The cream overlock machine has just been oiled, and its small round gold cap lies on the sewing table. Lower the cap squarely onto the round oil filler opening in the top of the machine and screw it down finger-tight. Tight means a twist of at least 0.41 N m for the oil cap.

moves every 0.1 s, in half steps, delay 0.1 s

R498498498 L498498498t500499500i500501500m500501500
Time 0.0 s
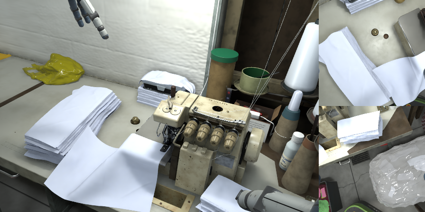C532 R537551279526582551577515438126t500425646i512574647m488574647e461532203 L458551437531593520555500416126t500575645i512426647m488426647e409511357

L501500496504498503500t500491500i500509500m500509500
L505502497509494506500t500488500i500512500m500512500
L523510498517484507500t500489500i500511500m500511500
L546522502525468509500t500489500i500511500m500511500
L574538507529452507500t500489500i500511500m500511500
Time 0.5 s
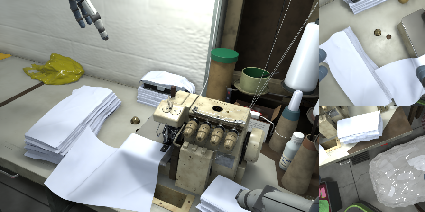C532 R537551279526582551577515438126t500425646i512574647m488574647e462532203 L459552437528593524557504418108t500564646i512438647m488438647e410512355

L600552510532438502500t500489500i500511500m500511500
L605556513531434496500t500489500i500511500m500511500
L601552513528440489500t500489500i500511500m500511500
L577540510523452488500t500489500i500511500m500511500
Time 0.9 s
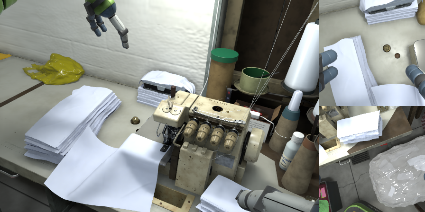C532 R537551279526582551577515437126t500425646i512574647m488574647e462532203 L470559439516589543576517437085t500552646i512449647m488449647e416518346

L554530506514468490500t500489500i500512500m500512500
L530516501509480494500t500489500i500512500m500512500
L514506501t500496499i500503499m500503499
Lt500487497i500510498m500510498
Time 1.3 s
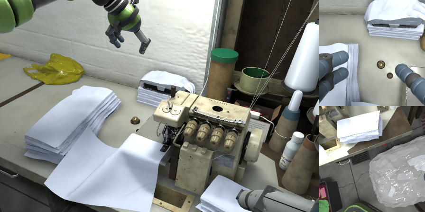C532 R537551279526582551577515438126t500425646i512574647m488574647e461532203 L483566442507583556591518462054t500537646i512465647m488465647e421520342

Lt500497499i500503499m500503499
Lt500489498i500509499m500509499
Lt500502501i500499501m500499501
hold
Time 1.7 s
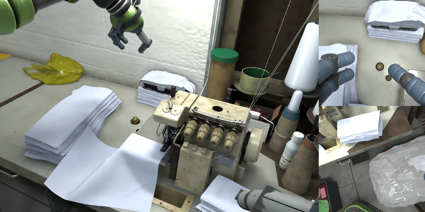C532 R537551279526582551577515438126t500425646i512574647m488574647e461532203 L484566442506582557592518464039t500528644i512472646m488472646e421520341

hold
L497496495
L497494495
hold
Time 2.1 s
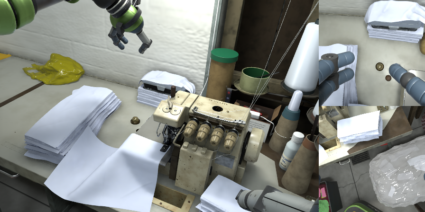C532 R537551279526582551577515438126t500425646i512574647m488574647e461532203 L484566442506582557591518464042t500530645i512470646m488470646e421520341

hold
hold
R499500496 L499498496
R499506496e502506500 L499504496e502506502
R499516496e502516500 L499514496e502516502
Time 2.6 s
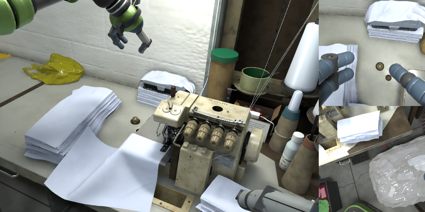C532 R537551279526582551577515438126t500425646i512574647m488574647e462532203 L484566442506582557591518464043t500530645i512470647m488470647e421520341

R498530498e502530500 L498528498e502530502
R498542498e504542501 L498542498e502542502
R498554498e502550500 L498554498e502550502
R498566498e500554500 L498564498e502554502
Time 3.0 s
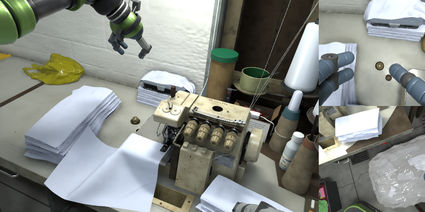C532 R537555279526582551577515438126t500425646i512574647m488574647e461536203 L484570442506582557591518464043t500530645i512470647m488470647e421524341

R498564498e500556500 L498562498e502554502
R498562498e500556500 L498560498e502554502
R498556498e502554500 L498554498e502554502
R498552498e502554500 L498550498e502554502
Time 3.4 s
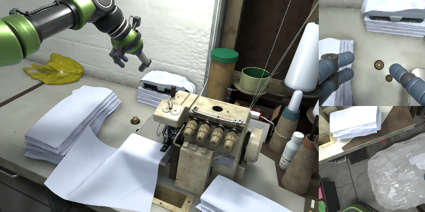C532 R537567279526582551577515438126t500425646i512574647m488574647e461545203 L484582442506582557591518464043t500530645i512470647m488470647e421533341

R498552498e504554501 L498550498e502554502
R498552498e504554501 L498552498e502554502
R498554498e502554500 L499554496e502554502
R499552496e502554500 L499552496e502554502
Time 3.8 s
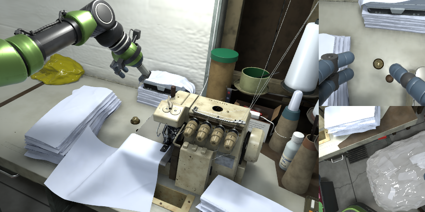C532 R537575279526582551577515438126t500425646i512574647m488574647e461554203 L484590442506582557591518464043t500530645i512470647m488470647e421542341

R499552496e502554500 L499550496e502554502
R499554496e502554500 L498552498e502554502
R498554498e502554500 L498552498e502554502
R498556498e502554500 L498554498e502554502
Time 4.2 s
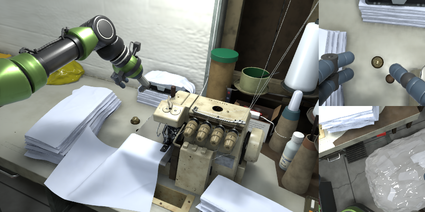C532 R537585278526582551577515438126t500425646i512574647m488574647e461564203 L484600442506582557591518464043t500530645i512470647m488470647e421552341

R498552498e504554501 L498552498e502554502
R498552498e504554501 L498552498e502554502
R498552498e504554501 L498552498e502554502
R500550498e504554503 L498548498e502554502
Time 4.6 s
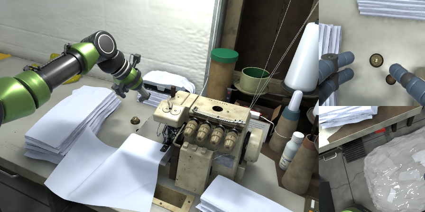C532 R537594278526582551577515438126t500425646i512574647m488574647e461573203 L484609442506582557591518464043t500530645i512470647m488470647e421561341

R500540498e506552503 L498538498e502552502
R498528498e506538503 L498526498e502538502
hold
hold
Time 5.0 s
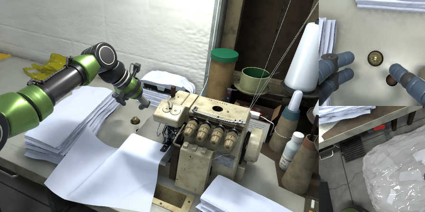C532 R537601279526582551577515437126t500425646i512574647m488574647e462581203 L484616442506582557592518464043t500530645i512470647m488470647e421570341

hold
hold
L502506511t500496500i500504500m500504500
L505516525t500495499i500504499m500504499
L509534540t500498500i500503500m500503500
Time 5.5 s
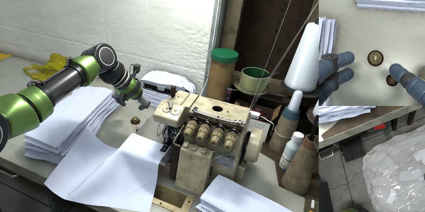C532 R537601278526582551577515438126t500425646i512574647m488574647e461582203 L484617442506582557591518464042t500530645i512471647m488471647e421570341

L510550543t500494499i500505499m500505499
L508562532t500486496i500511497m500511497
L503564515t500498500i500502500m500502500
L500556502t500505502i500497502m500497502
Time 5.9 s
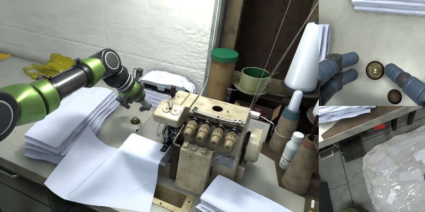C532 R537601279526582551577515438126t500425646i512574647m488574647e461582203 L486624449506582557592518464026t500521644i512478645m488478645e424564348

L499546496
L499532496i500497501m500497501
L499522496
Lt500501500
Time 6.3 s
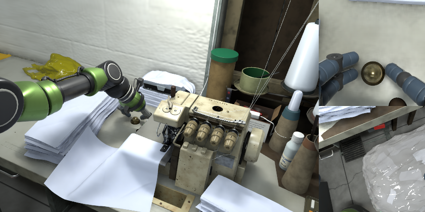C532 R537601278526582551577515438126t500425646i512574647m488574647e461582203 L486632450506582557592518464032t500525645i512476647m488476647e425561351

L498502498
hold
hold
Lt500496500i500505500m500505500
Lt500491500i500508500m500508500
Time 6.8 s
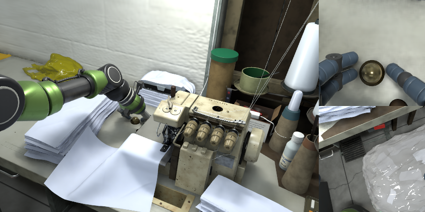C532 R537601278526582551577515438126t500425646i512574647m488574647e461582203 L486635450506582557591518464034t500526646i512475647m488475647e425560352

Lt500496499i500504499m500504499
Lt500498500i500503500m500503500
Lt500495500i500505500m500505500
Lt500496500
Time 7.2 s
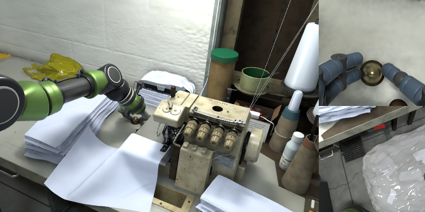C532 R537601279526582551577515438126t500425646i512574647m488574647e461582203 L486635450506582557591518464022t500521645i512481647m488481647e425560352

Lt500496500
Lt500497498i500502498m500504498
Lt500492497i500504498m500507497
Lt500490495i500506497m500510496
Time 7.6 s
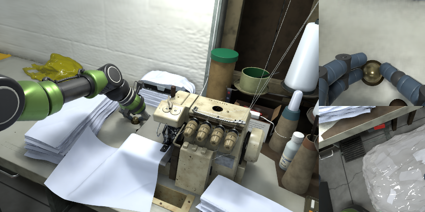C532 R537601278526582551577515438126t500425646i512574647m488574647e461582203 L486635450506582557591518464016t500518645i512486646m488482647e425560352

hold
Lt500491497i500504499m500512496
hold
hold
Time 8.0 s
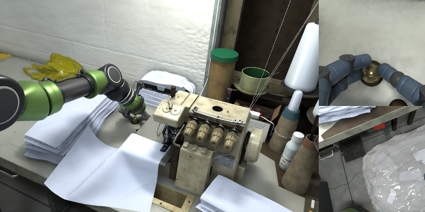C532 R537601279526582551577515438126t500425646i512574647m488574647e461582203 L486635450506582557591518464012t500516644i512491644m488482647e425560352

hold
L499490496
L497480495
L497464493
L496446491
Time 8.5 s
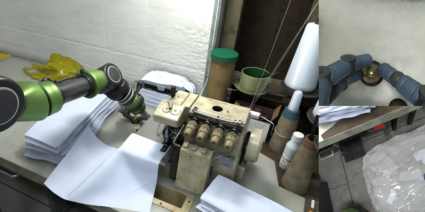C532 R537601279526582551577515438126t500425646i512574647m488574647e461582203 L486634450506582557592518464012t500516644i512492644m488482647e425561351

L496424487
L497402485500496498500
L498384479500492500500
L500372476500490500500
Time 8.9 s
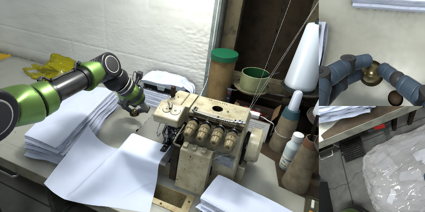C532 R537601279526582551577515438126t500425646i512574647m488574647e461582203 L485623448507582557592518464012t500516644i512492644m488482647e423565347

L505366472500488500500
L509362471500486500500
L516364468500484500500
L523364466500484500500i500501500m500514495
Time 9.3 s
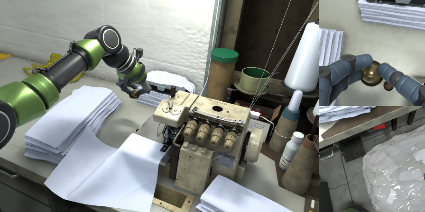C532 R537601278526582551577515438126t500425646i512574647m488574647e461582203 L486602444503582557594517470012t500516644i512492644m488482647e423567344

L532368459500486500500
L541372455500486500500
L557386445500486500500
L573404436500486502500
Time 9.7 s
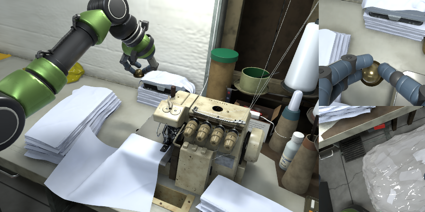C532 R537601279526582551577515438126t500425646i512574647m488574647e461582203 L491580438499582557596517478011t500516644i512493644m488482647e429565344

L587426425500486502500
L598448418500486500500
L605468414500486500500
L608482412500486500500
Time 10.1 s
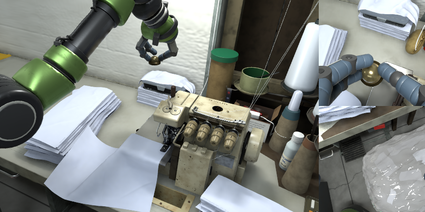C532 R537601279526582551577515437126t500425646i512574647m488574647e461582203 L504567427494582557597518485011t500516644i512493644m488482647e439560342

L608496412500486500500
L608504412502486500500
L603512417502486498500
L596514422500488498500
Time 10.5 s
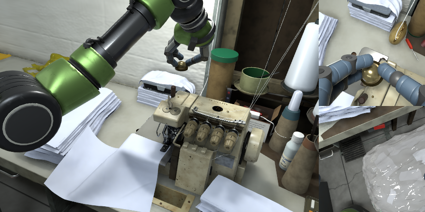C532 R537601278526582551577515437126t500425646i512574647m488574647e461582203 L522566414489582556598518494011t500516644i512493644m488482647e450556336

L579516435500490498500
L565514447500492500500
L544510461
L529506473
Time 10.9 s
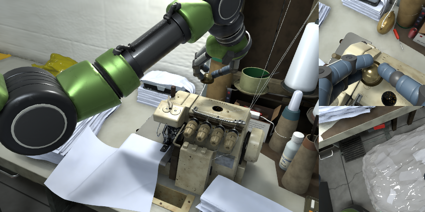C532 R537601278526582551577515437126t500425646i512574647m488574647e461582203 L537569403485582555598518500011t500516644i512493644m488482647e458551331

L515502486500498498500
L505500493
hold
hold
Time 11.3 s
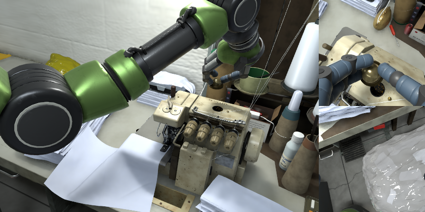C532 R537601278526582551577515438126t500425646i512574647m488574647e461582203 L541570399484582555598517502011t500516644i512493644m488482647e460550329

hold
L500506488
L502514478
L504526466
L507534463
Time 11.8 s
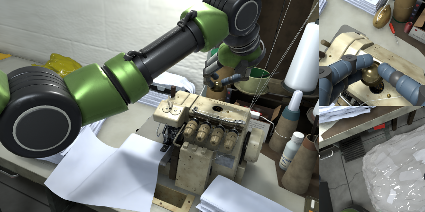C532 R537601278526582551577515438126t500425646i512574647m488574647e461582203 L541571398485582555598517502011t500516644i512493644m488482647e460550328

L506540469
L502542478
L500538490500500502500
L499530496
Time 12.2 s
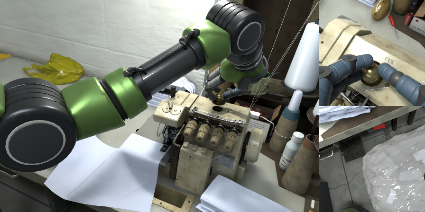C532 R537601278526582551577515438126t500425646i512574647m488574647e461582203 L542577393484582555598517502011t500516644i512493644m488482647e459553325

L498520498
L496512497
hold
hold
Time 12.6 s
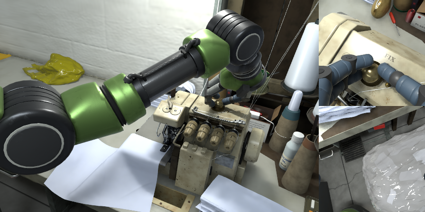C532 R537601278526582551577515438126t500425646i512574647m488574647e461582203 L542582393484582555598518502011t500516644i512493644m488482647e458554324

L496502497500524500500i500501499m500515494
L496502497500548500500t500490497m500516494
L494502497500574500500i500502499
L492502497498590500500
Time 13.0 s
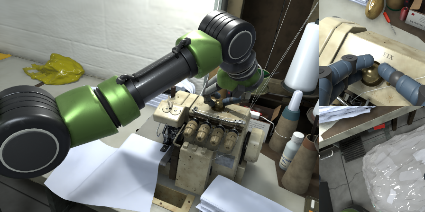C532 R537601278526582551577515438126t500425646i512574647m488574647e461582203 L542582393492582557598518487011t500516645i512494643m488482647e456556325

L492500499498598500500
L492500499498602500500
L494500499500604500500t500490497i500499501
L494500501500604498500t500491497m500515495
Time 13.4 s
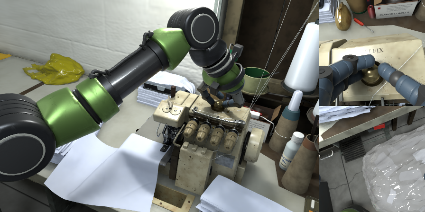C532 R537601278526582551577515438126t500425646i512574647m488574647e461582203 L542582392519582554581518445010t500516645i512495642m488482646e449562328

L494500501498604498500m500514495
L493500503498604500500t500492497i500499500m500513495
L495500503498604500500t500493498i500498501m500512496
L495500503498602500500
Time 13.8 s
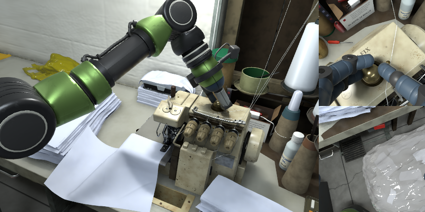C532 R537601278526582551577515438126t500425646i512574647m488574647e461582203 L542582392548582532530518407011t500516645i512494643m488483646e446559336

L495500503498592500500m500512496
L497498504498578500500
L498498502500556500500
L498498500500536500500t500494498m500508498
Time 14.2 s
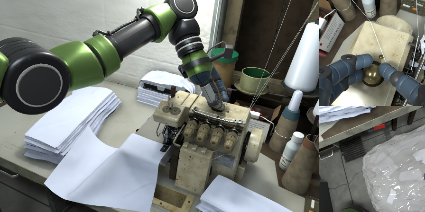C532 R537601278526582551577515438126t500425646i512574647m488574647e461582203 L542582392557582504482518403012t500517645i512492644m488483646e450546347

Lt500498499m500502499
L498500500500508502500t500501500i500499500m500499500
Lt500502500i500498500m500497500
Lt500503500i500496500m500496500
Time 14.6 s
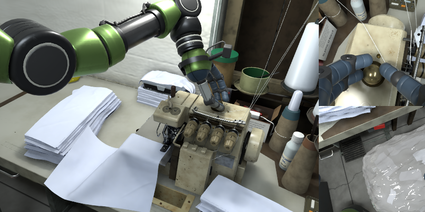C532 R537601278526582551577515438126t500425646i512574647m488574647e461582203 L542582392558582497471518406013t500518646i512492644m488483646e452539350

Lt500504500i500495500m500495500
Lm500498500
Lt500503500
L499496496500496498500t500503500m500501500
